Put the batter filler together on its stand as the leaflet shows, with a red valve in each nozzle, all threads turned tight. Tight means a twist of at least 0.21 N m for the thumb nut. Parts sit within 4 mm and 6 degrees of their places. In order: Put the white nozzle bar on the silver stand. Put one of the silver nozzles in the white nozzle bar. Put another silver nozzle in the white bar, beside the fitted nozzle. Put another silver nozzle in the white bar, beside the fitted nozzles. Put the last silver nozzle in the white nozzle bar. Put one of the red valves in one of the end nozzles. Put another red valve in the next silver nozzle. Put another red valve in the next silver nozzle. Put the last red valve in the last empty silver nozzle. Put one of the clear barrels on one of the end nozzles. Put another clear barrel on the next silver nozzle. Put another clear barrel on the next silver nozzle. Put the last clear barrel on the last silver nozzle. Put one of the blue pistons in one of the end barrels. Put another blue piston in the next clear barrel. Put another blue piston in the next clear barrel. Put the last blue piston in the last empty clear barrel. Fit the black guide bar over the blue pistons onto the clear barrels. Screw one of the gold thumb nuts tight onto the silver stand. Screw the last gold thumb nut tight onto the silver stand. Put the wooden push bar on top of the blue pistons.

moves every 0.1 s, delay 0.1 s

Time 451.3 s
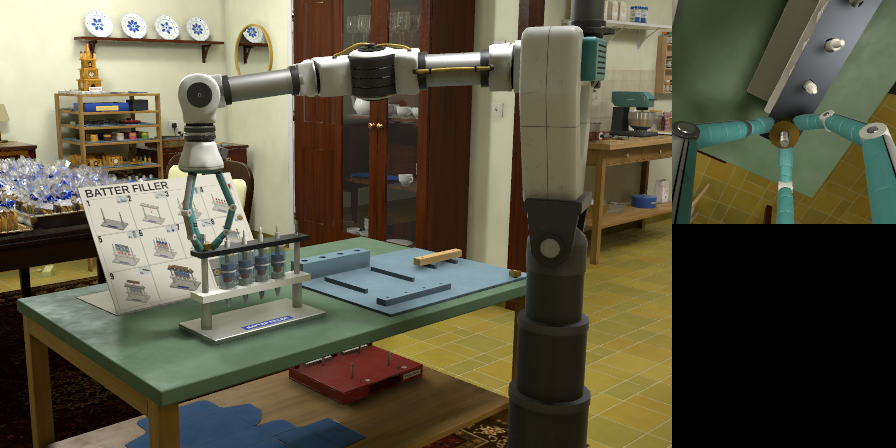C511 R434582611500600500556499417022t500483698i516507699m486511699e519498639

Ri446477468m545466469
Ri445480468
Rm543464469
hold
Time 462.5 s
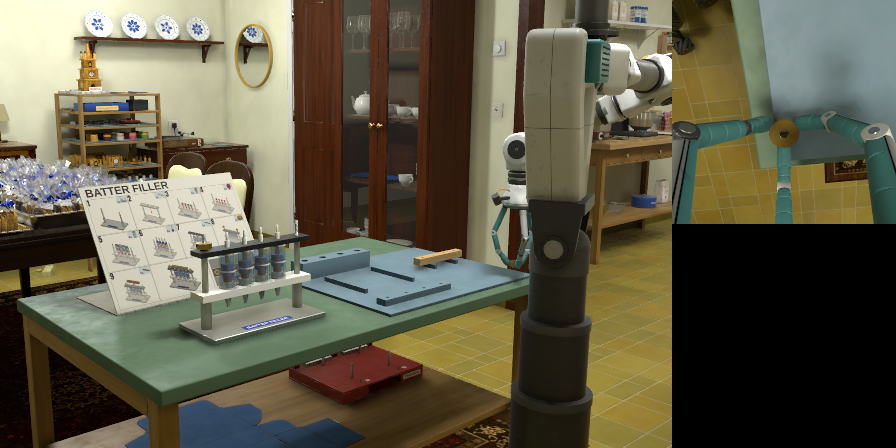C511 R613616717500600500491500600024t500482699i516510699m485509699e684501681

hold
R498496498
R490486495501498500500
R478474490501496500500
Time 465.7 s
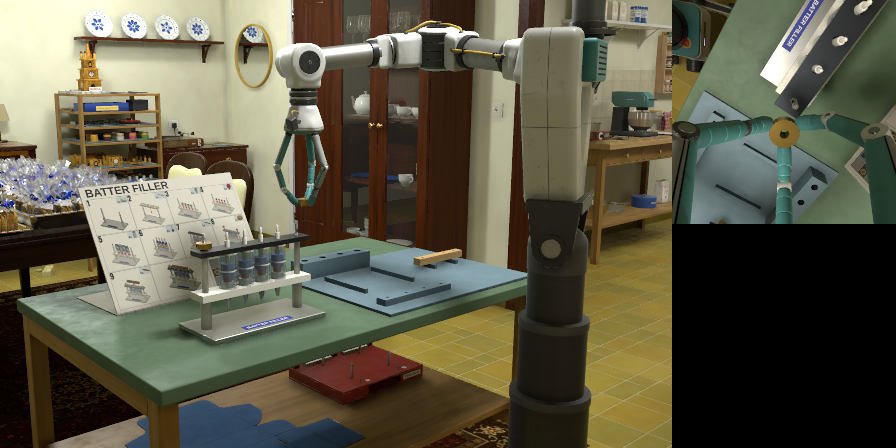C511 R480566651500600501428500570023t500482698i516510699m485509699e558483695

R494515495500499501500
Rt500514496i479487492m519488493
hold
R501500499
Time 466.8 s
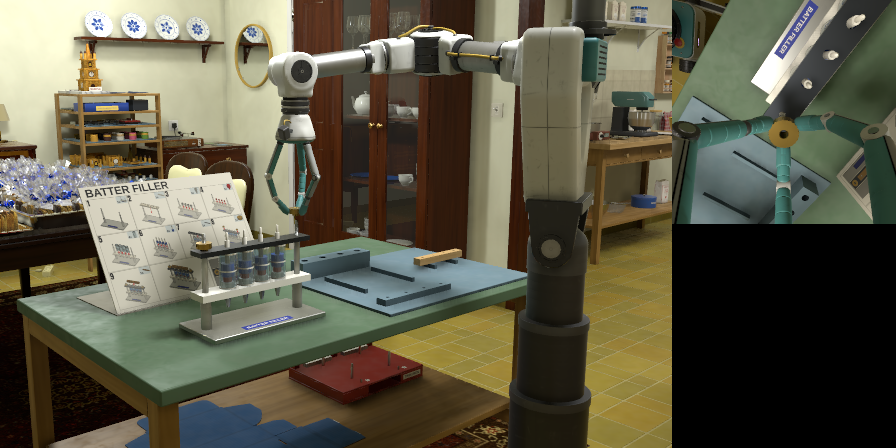C511 R477570649499600501427499568023t500482699i515509699m484508699e554486692

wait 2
R501500499i481487492m520489492
R501502499501500500500
R502504499
R501505498
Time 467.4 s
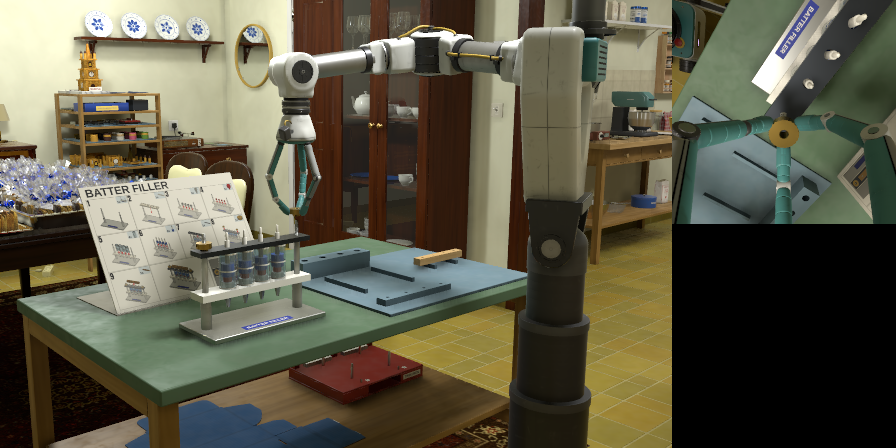C511 R478571649499600501427499568023t500482699i516509699m484509699e554486693

R501507498
R501510498
R501515498
R501518499
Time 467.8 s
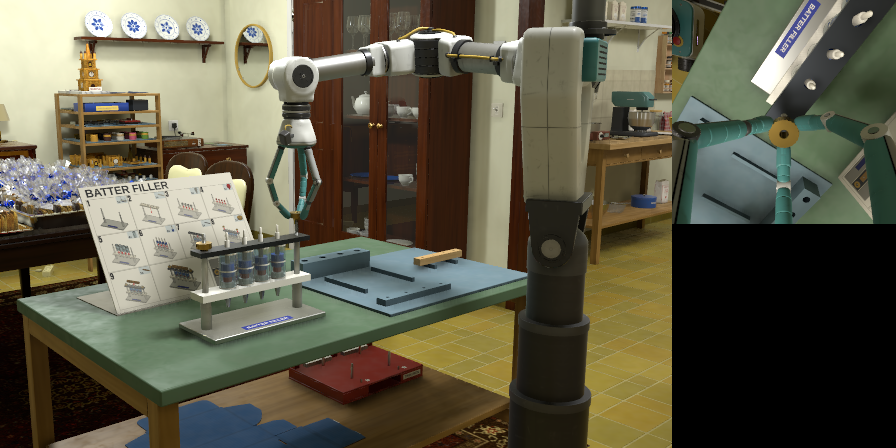C511 R478573649500600502427498568023t500482699i516509699m485509699e554487692

R501518499
R501514499
hold
hold
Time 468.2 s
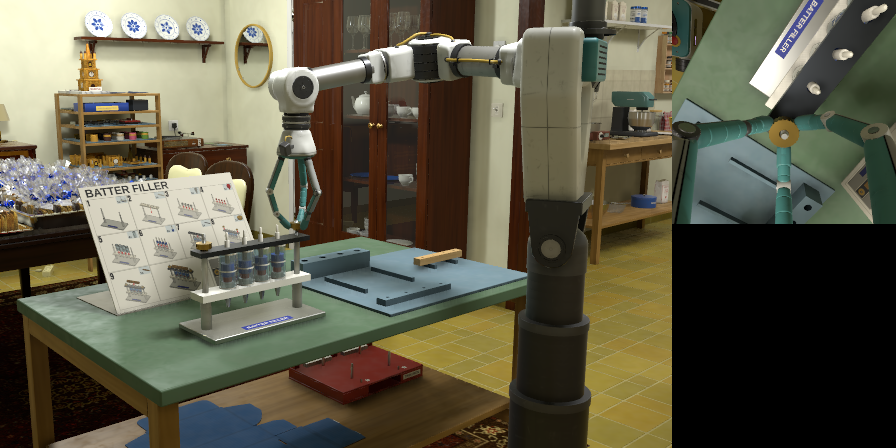C511 R478579649500600502427498568023t500482699i516509699m485509699e553490692

hold
R501499499
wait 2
R501499499500522500500
R501499499500545500500
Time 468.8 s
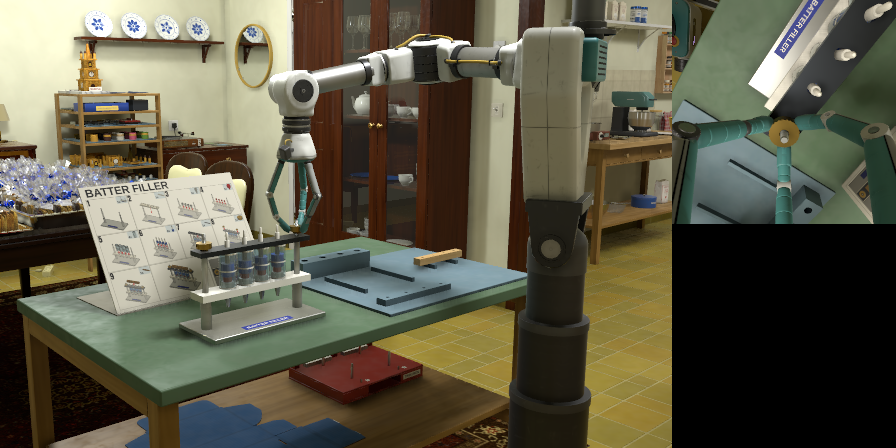C511 R478580649499600502427498568023t500482699i516509699m485509699e553491692

R501499498500563501500e499497499
R501499498501570501500
R501499498501573501500
R501499498500574501500i478489491m518488492
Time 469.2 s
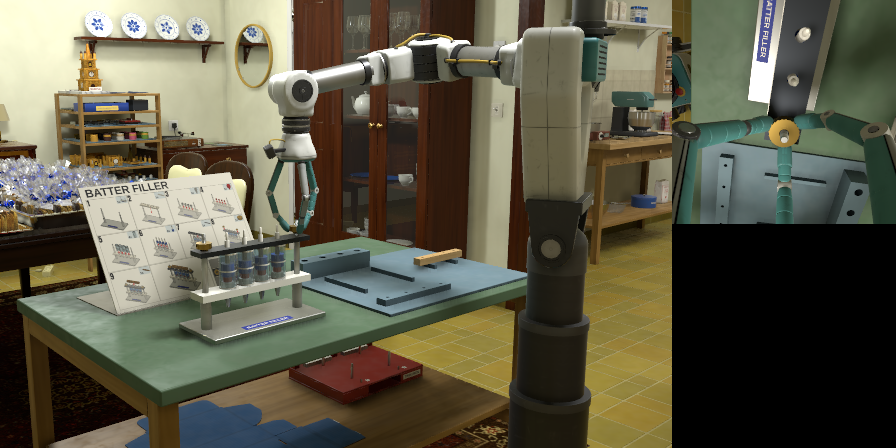C511 R478580649500600502474498596023t500481699i517508699m486509699e553490692

R501499498500574501500
R501499498500574502500e499497499
R501499498500574501500
R501499497501574501500
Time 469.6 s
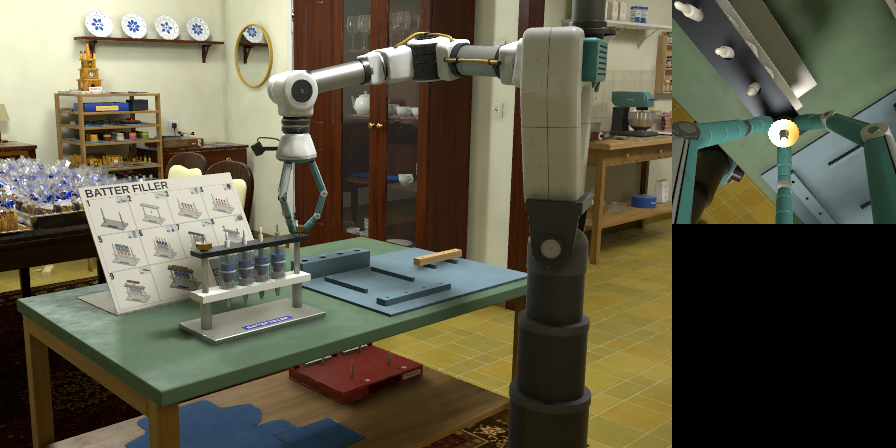C511 R478580649500600502551498586023t500481699i516509699m485509699e553489692

R501499498500574501500
R500499498501574501500
R500499498500575502500e499497499
R500499498500575501500
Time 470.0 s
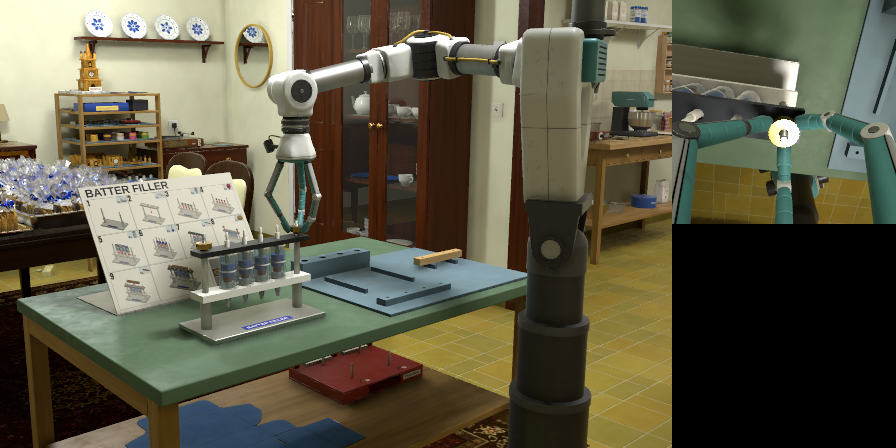C511 R478580649501600502597499523023t500481699i516509699m485509699e552488691

R500499498500574502500
R500499498500574501500
R500499498500574501500e498495498
R500499499500574501500
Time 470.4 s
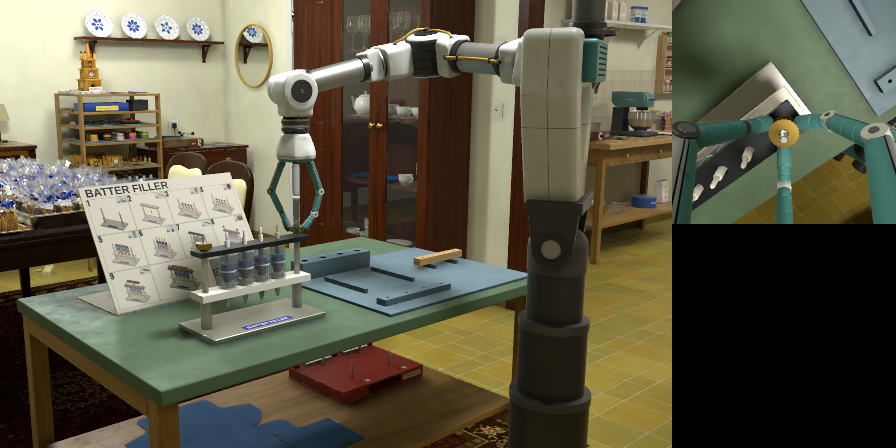C511 R478580648500600501584501446023t500481699i516509699m485509699e552487691

R500499499500574501500
R500499499500574501500
R500499499500575501500
R500499499500575501500
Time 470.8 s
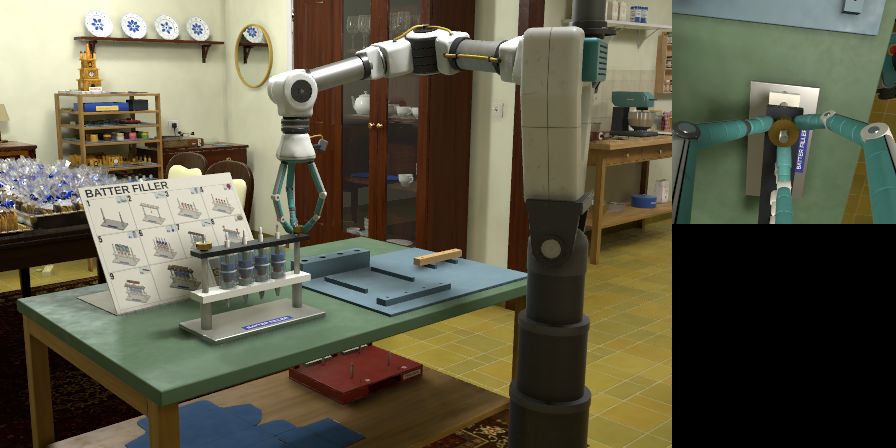C511 R477580649500600501519501402023t500481699i516509699m485509699e552485691

R500499499500574501500
R501499499500570501500e500494499
R501499499500552501500
hold
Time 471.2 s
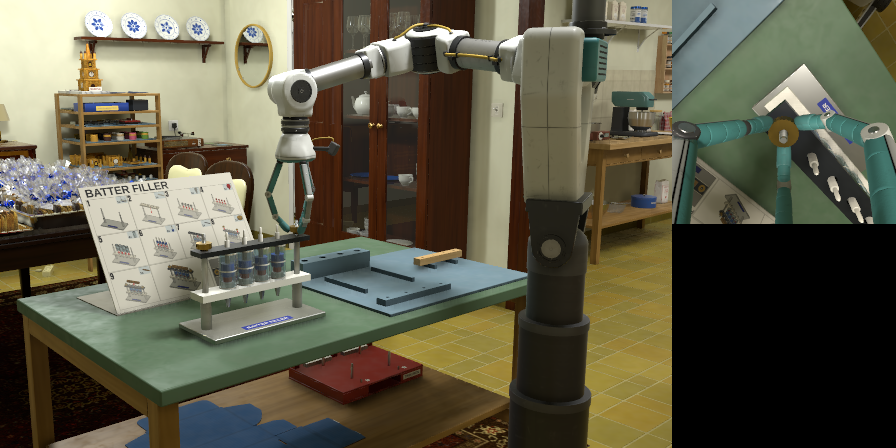C511 R477580649500600501443501418023t500481699i516509699m485509699e552484690

hold
hold
hold
R500499499501501500500
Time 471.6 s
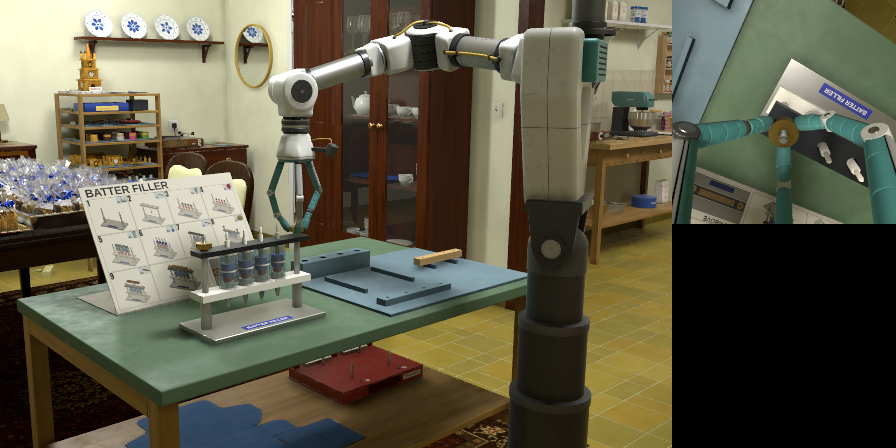C511 R477580649500600501424500435023t500481699i516509699m485509699e552483690

hold
hold
Rt501515495i479489492m518487492
Rt501511497i484492495m514491495
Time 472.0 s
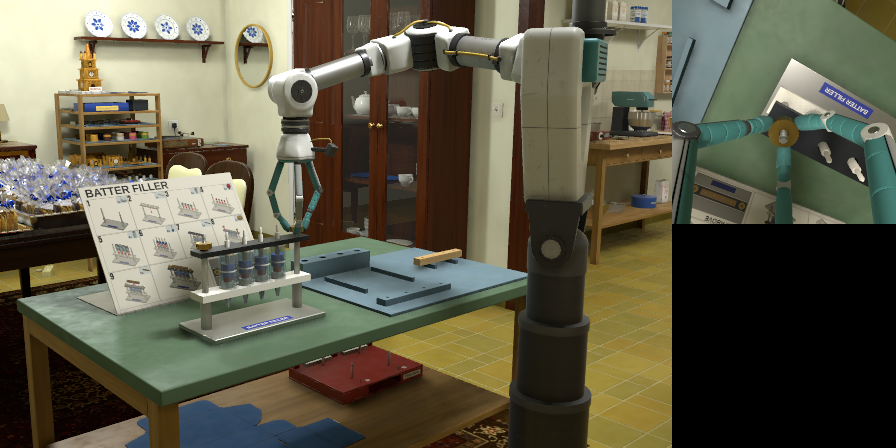C511 R477580649500600502423501436023t500481699i516509699m485509699e551482690

Rt500504499i495497498m505497498
Rt500499500i501500500m500501500
Rt500499500i501500500m499501500
Rt500498500i501501500m498501500
Rt500498500i501501500m498501500
Rt500497500i502501500m497501500
Rt500499500m498501500
